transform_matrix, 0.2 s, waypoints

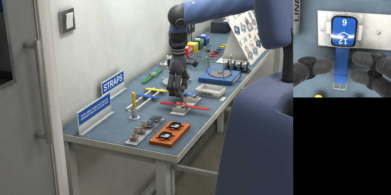R 800 -223 30, 1 -3 -100, -49 87 -3, 27, tips 0 -26 159, 15 24 160, -15 24 160. Base. Camera -744 993 768, 77 -52 -36, -57 -82 -3
matrix: -0.873 -0.488 0.009 0.800 -0.488 0.872 -0.033 -0.223 0.008 -0.033 -0.999 0.030; gripper: 0.027; thumb: 0.000 -0.026 0.159; index: 0.015 0.024 0.160; middle: -0.015 0.024 0.160
base: 0.000 0.000 0.000

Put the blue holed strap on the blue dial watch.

matrix: -0.841 -0.541 0.009 0.801 -0.541 0.841 -0.023 -0.221 0.005 -0.024 -1.000 0.038
